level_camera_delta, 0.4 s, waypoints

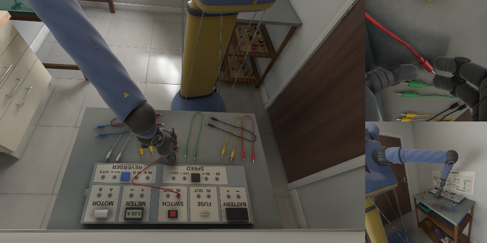R 15 772 321, 32 92 20, -14 -16 98, 21, tips 0 -23 158, 15 20 160, -15 21 160. Base. Camera 793, 7 86 51, 100 -8 0

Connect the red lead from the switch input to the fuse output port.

R511509504500500500501t500501500i500500500m500500500 B500500500
